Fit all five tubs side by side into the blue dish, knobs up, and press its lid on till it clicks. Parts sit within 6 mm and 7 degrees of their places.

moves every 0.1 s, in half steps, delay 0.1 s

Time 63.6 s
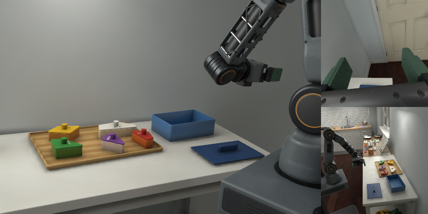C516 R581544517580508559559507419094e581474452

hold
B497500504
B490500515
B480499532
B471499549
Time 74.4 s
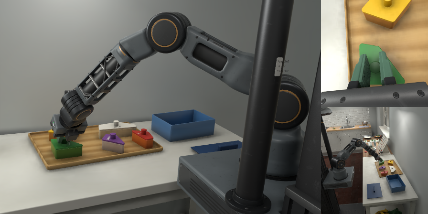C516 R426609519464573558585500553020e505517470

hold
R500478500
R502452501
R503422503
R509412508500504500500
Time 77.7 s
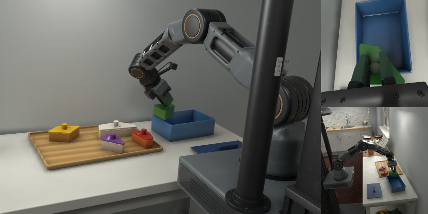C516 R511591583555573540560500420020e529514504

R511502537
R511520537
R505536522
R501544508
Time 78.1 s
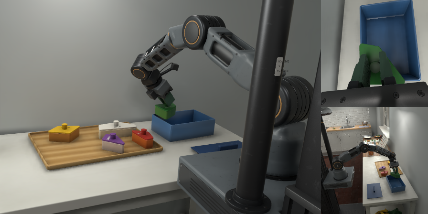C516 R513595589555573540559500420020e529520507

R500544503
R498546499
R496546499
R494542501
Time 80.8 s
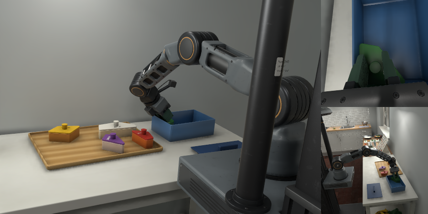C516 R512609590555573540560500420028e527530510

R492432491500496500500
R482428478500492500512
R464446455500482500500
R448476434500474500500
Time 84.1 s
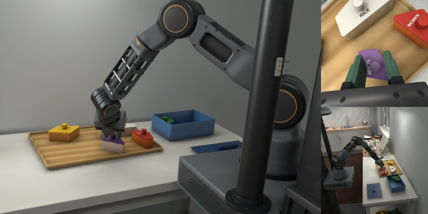C516 R465609536505573568600500491030e512509477

R500500500500500500494
hold
R500500500500500500494
hold
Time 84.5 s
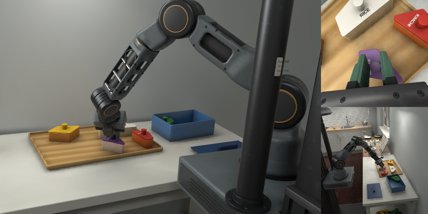C516 R465609536506573568600500491020e512509477

R500500500500500500494
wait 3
R500478500
R500454500
R502428501500498500500
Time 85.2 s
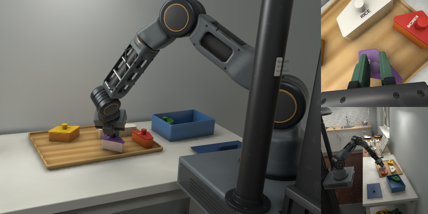C516 R465605536505573568600500492020e514506477

R506416505498492499500
R520422519495474496500
R536442532493454497500
R547468543491440498500
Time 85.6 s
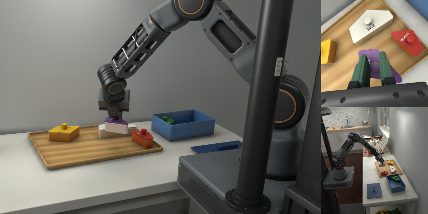C516 R468591539498575567600499504020e521497475

R551486544491434498500
R554496544493432499500
R556498545492432501500
R559502545492432504500
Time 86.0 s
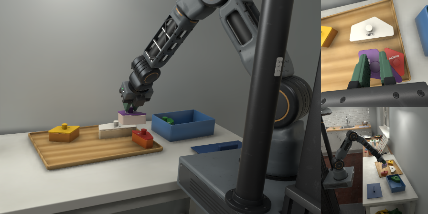C516 R480588549466579552584500555020e538488482

R557502544493432505500
R557502541495432506500
R557502541497434507500
R555504540498434509500
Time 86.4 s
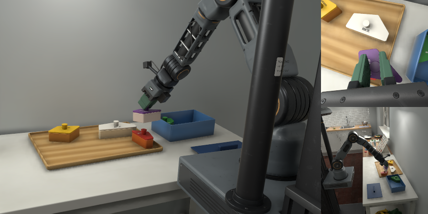C516 R492588558444578526548505588020e548489492

R554504539500434510500
R555504537501432508500
R555504537504432508500
R555506534504432508500
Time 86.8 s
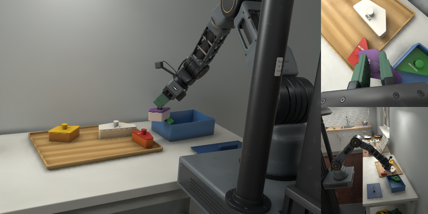C516 R504589566434575496500505600020e555498505

R553508533505434507500
R550506530503440505500
R542504524505448504500
R530504517503464503500
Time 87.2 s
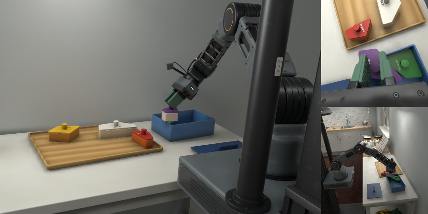C516 R515591572438573470457501590020e559511516

R515502510502480501500
R509500508501486498500
R508500506503488500500
hold
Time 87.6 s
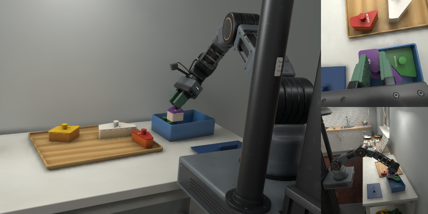C516 R517591574443573463446500584020e559516518

R503500500500498500500
hold
hold
R500516500
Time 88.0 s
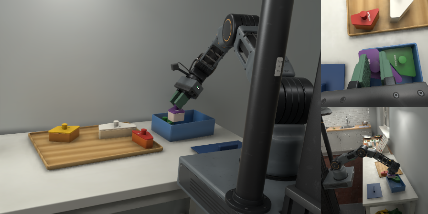C516 R518591574443573463445500584020e559516518

R502534501
R502546501
R500546500
R495544496
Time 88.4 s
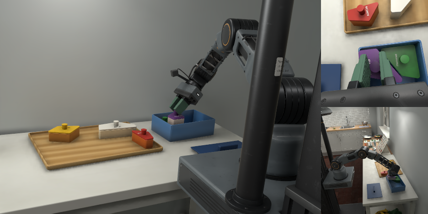C516 R518598574443573463445500584020e559519520

R492544494
R492542494
R495538496
R498522499
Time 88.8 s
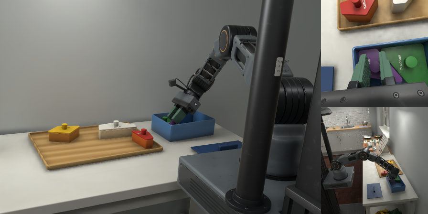C516 R516608573443573463445500584020e558526522

hold
hold
R500500500
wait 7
R500500500500500500510
R500500500500500500508
hold
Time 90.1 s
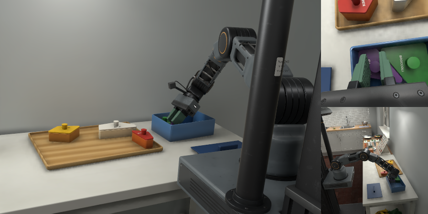C516 R516609573443573463445500584020e558526522

hold
hold
hold
hold
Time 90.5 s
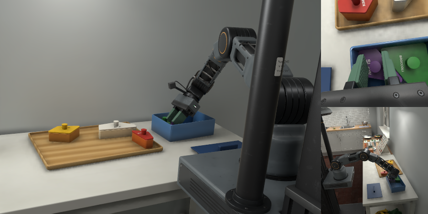C516 R516609573443573463445500584028e558526522

hold
R500478500
R498456499
R488434496500502500500
R472428493500504500512
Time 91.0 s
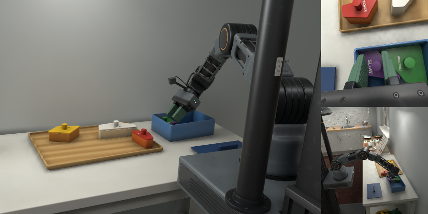C516 R516603573443573463446500584028e558523521

R443446487500508500500
R417476479500514500500
R402496475499516502500
R398500474500516500500
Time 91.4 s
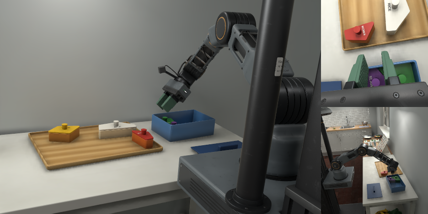C516 R503594570440573467452500588030e554515516

R398500474500518500500
R398500474500518500500
R396502472500518500500
R395502474500518500500
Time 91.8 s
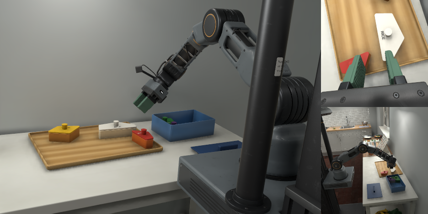C516 R481594564437573475463500593040e544513512

R393502473502518501500
R391502473502518501500
R389502472500518500500
R386500472500520500500
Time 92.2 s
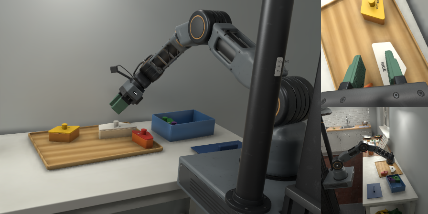C516 R456595558434573484477500597040e531516506

R385502471500520500500
R389502472502518501500
R399502475502516501500
R416500480502514501500
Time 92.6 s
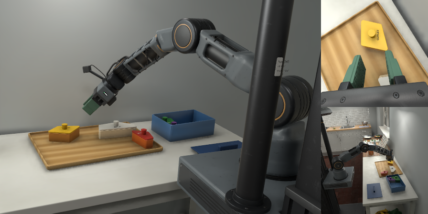C516 R433595552432573493490500599040e520523501

R443500487500510500500
R469500493500506500500
R483500496500504500500
R485500496
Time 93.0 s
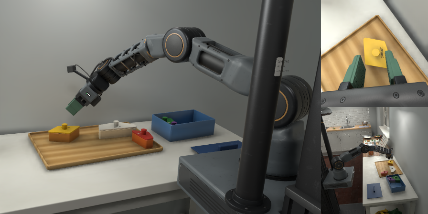C516 R425595550432573497495500600040e517527499

R488500498502502501500
R497500500
hold
hold
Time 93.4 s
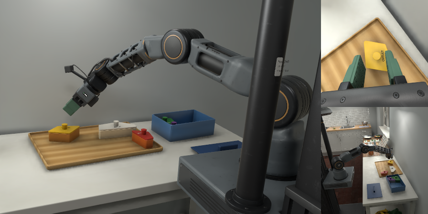C516 R423595550432573498496499600040e516528498

R489514501
R479528501
R473546499498502499500
R474550500500502500495
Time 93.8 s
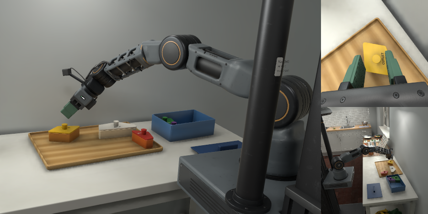C516 R419600550432573498497500600040e513535499

R484550500
R494538501
R500522500
hold
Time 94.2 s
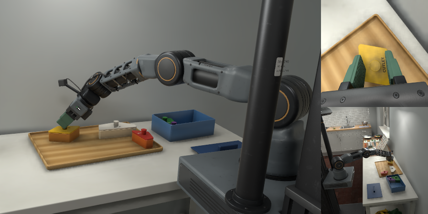C516 R417608550432573498497500600035e512544499

hold
R500498500500500500494
hold
R500500500500500500494
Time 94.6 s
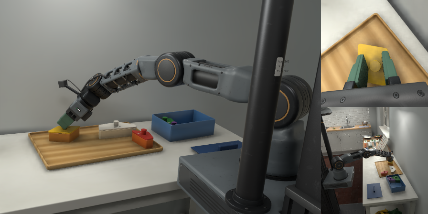C516 R417609550432573498497500600029e512544499

hold
R500500500500500500494
hold
R500500500500500500494
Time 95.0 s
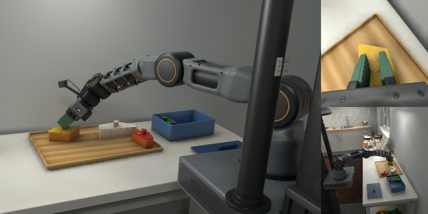C516 R417609550432573498497500600020e512544499

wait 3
R500478500
R502454501
R503426503499502502500
R509416505497506500500
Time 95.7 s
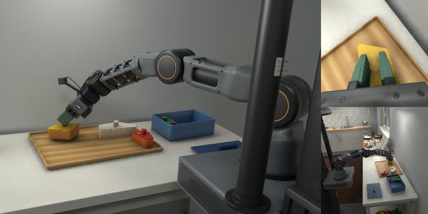C516 R417603550432573498497500600020e513538499

R529420516493518502500
R553436527488532506500
R574460539488546508500
R587480545489556507500
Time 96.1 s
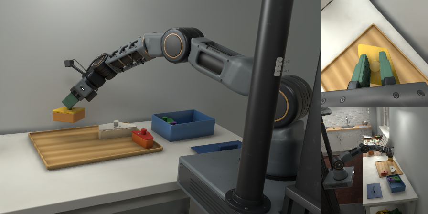C516 R425588554430571505514506599020e519520498

R591496546492560506500
R593498550495562506500
R598500551497564503500
R600502551500566500500
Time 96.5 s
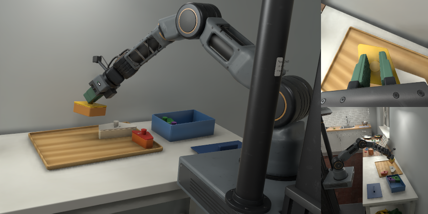C516 R441587563433569528548512587020e525509496

R599504550503566500500
R602506552504566498500
R606506550504566495500
R607506549502568494500
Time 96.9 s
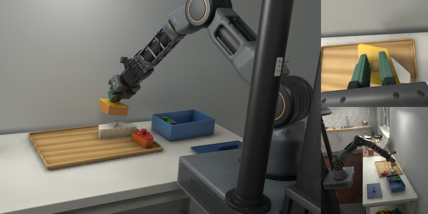C516 R465587574457568559586511550020e531501495

R606506547503568493500
R604506546503568493500
R603506545502568491500
R603504545501568493500
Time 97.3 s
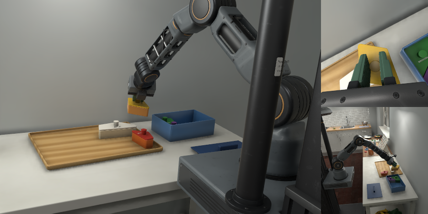C516 R488588584493568573600506504020e533502497

R600504542499568494500
R599504540498570496500
R596504537497568497500
R592506536496566499500
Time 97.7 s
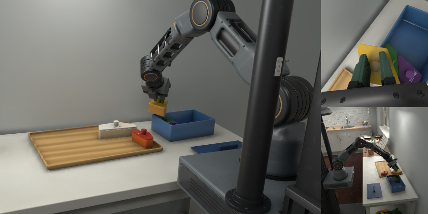C516 R509589592530569566590502456020e534508503

R584506533494560501500
R569506526493550502500
R546504517496534502500
R526502509499520502500
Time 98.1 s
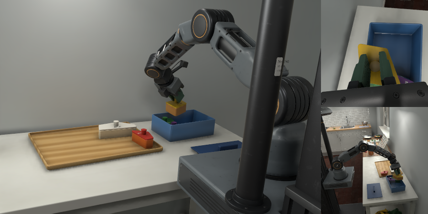C516 R525591597553572545565500424020e536516510

R516500505500512500500
R512500504499510502500
R512502504499510502500
R512502504499508502500
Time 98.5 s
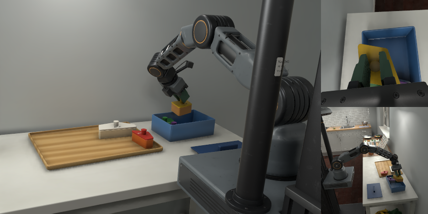C516 R529591599556573539558500418020e537519512

R507498503
R504498501500502500500
hold
R500500500
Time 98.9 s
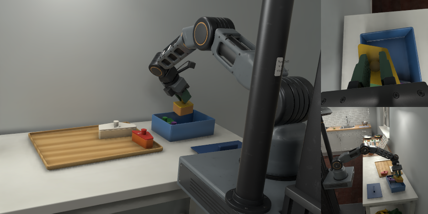C516 R530591599557573538555500417020e538519512

R500504500
R500518500500502500500
R498534499
R498544499
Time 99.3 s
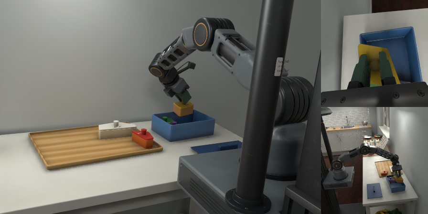C516 R530593599557573537555500416020e537520513

R498546499
R499546502
R496546505
R496542505
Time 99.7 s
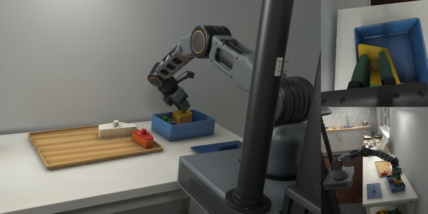C516 R530603599557573537554500416020e536528515

R497536500
R498520499
hold
R500506500
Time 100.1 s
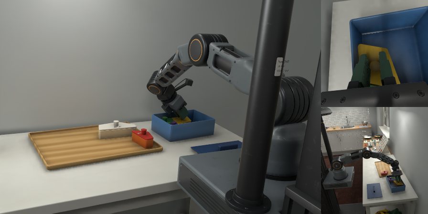C516 R529609600557573537555500416020e535532516

hold
hold
R500500500500500500500
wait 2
R500500500
R500500500500500500510
R500500500500500500508
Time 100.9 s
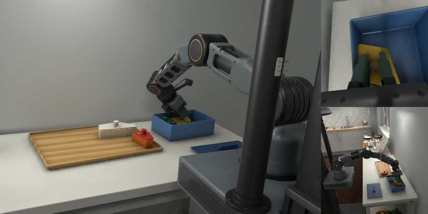C516 R529609600557573537555500416020e535532516

hold
hold
hold
hold
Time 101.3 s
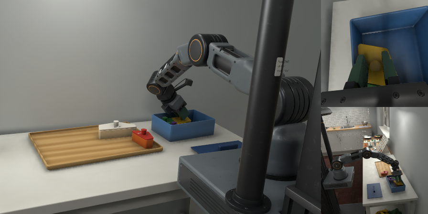C516 R529609600557573537555500416028e535532516

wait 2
R500482500
R498462499499500502500
R495436491497500503500
R487428481495498509512
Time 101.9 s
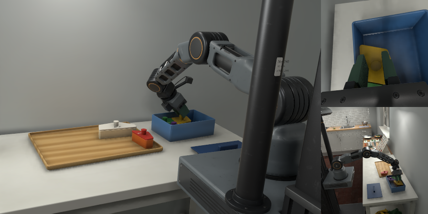C516 R529604599557573537555500416028e536526514

R467446458488494518500
R449478433481490526500
R436500417475486531500
R434508413473486533500
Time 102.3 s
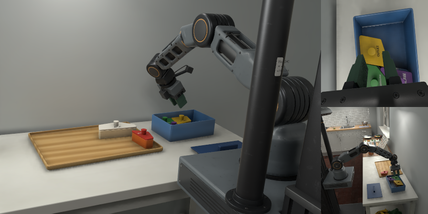C516 R521595589544584532559500419039e537512507

R434510410472486534500
R431510405469486534500
R431510405469486534500
R433510412469486532500
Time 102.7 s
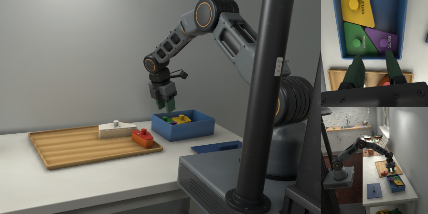C516 R507597570519597517567500426040e537503501

R446506427474488525500
R460504444480492518500
R475504464487494513500
R484504479491496508500
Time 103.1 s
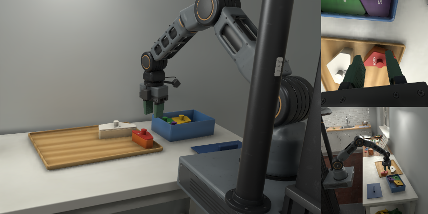C516 R497598556503600503573500431040e536501498

R492502491
hold
hold
hold
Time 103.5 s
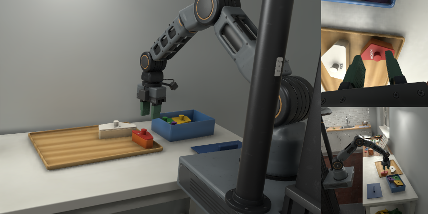C516 R495598555500600500573500432040e536501498

R494516492
R485532483500502500500
R481550476
R481558476500502500495
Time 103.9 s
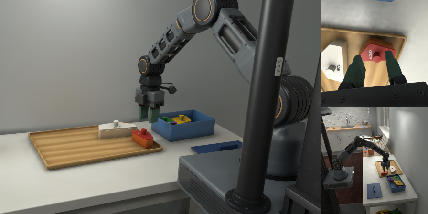C516 R493604552500600500573500432040e534503498

R488556483
R495542493
R498524499
hold
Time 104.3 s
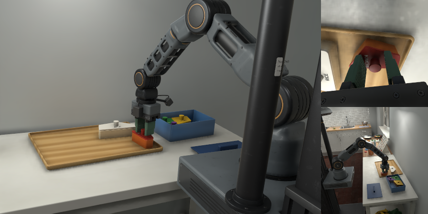C516 R491613550500600500572500431035e531508500

R500502500500500500494
hold
R500502500500500500494
hold
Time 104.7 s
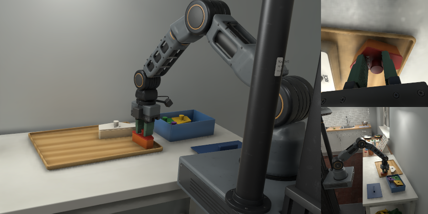C516 R491613550500600500572500431025e530508500

R500502500500500500494
hold
R500502500500500500494
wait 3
R500482500
R500456500
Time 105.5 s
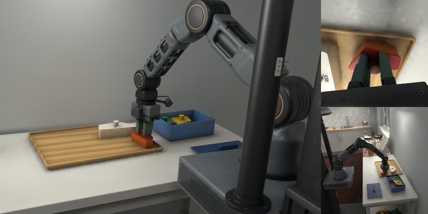C516 R491613550500600500572500431020e531507499

R502428501
R505414504500506500500
R516422515498528499500
R527438530498550499500
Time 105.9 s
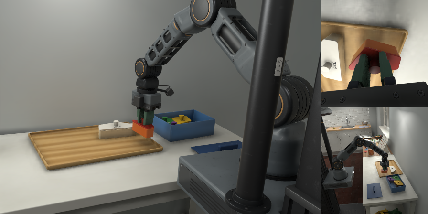C516 R491601550500600500571501430020e534501496

R535466536500562500500
R537486537500566500500
R537498537500568500500
R537500540500570500500
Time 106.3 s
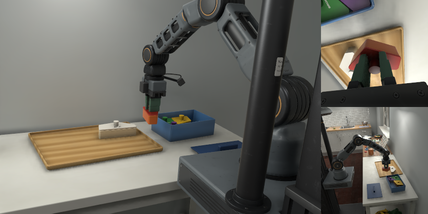C516 R499592557500600500532500405020e539499498

R538502539500568500500
R538502539500568500500
R538502539501568498500
R538502539501568498500
